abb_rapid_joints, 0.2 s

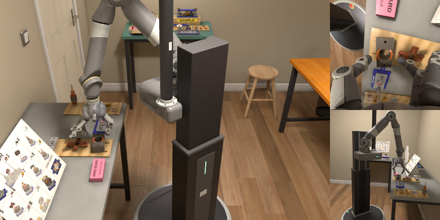R joints -47 37 19 129 -43 22 30, 230 369 916, 0 1 -100, 45 89 1, 71, tips 0 -48 176, 30 122 159, 0 46 178, -30 122 159. Torso joints 879. Base. Camera -1010 834 1863, 69 -49 -54, -58 -82 -1
MoveAbsJ [-47.4,36.7,19.3,128.8,-42.6,21.8,29.7], vmax, fine, tool0;
g_MoveTo 70.7;
Set_thumb [0.0,-48.1,175.5];
Set_index [30.3,122.3,159.2];
Set_middle [0.0,45.9,177.8];
Set_ring [-30.3,122.2,159.3];
Set_torso [879.0];
Set_base [0.0,0.0,0.0];

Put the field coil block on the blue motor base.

MoveAbsJ [-47.6,37.1,18.9,128.7,-42.7,21.5,30.0], vmax, fine, tool0;
g_MoveTo 71.5;
Set_thumb [0.0,-48.6,175.6];
Set_index [30.3,125.7,155.9];
Set_middle [0.0,46.3,177.9];
Set_ring [-30.3,125.0,156.6];
